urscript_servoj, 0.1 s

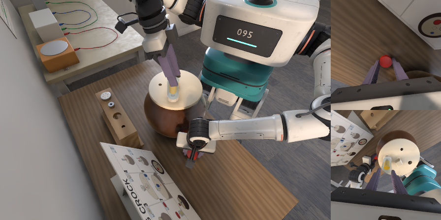R joints 135 44 -112 105 -42 82 125, 375 -128 1053, -11 29 -95, -94 -35 0, 39. L joints 91 8 -113 79 -74 68 -94, 432 0 737, -17 -6 -98, 35 -94 0, 45. Torso joints 286. Base. Camera 748 75 1441, -51 -33 -80, -53 85 -1
servoj([2.3598, 0.7627, -1.9533, 1.8361, -0.7358, 1.4363, 2.1844]) # right
rq_move(178) # right
servoj([1.5826, 0.1447, -1.9795, 1.3790, -1.2850, 1.1841, -1.6447]) # left
rq_move(165) # left
set_torso([0.286])
set_base([0.000, 0.000, 0.0000])

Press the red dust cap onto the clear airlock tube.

servoj([2.3726, 0.7563, -1.9459, 1.8204, -0.7284, 1.4603, 2.1861]) # right
rq_move(156) # right
servoj([1.6109, 0.1575, -1.9657, 1.4042, -1.2715, 1.2004, -1.6184]) # left
rq_move(185) # left
set_base([0.000, 0.000, 0.0001])
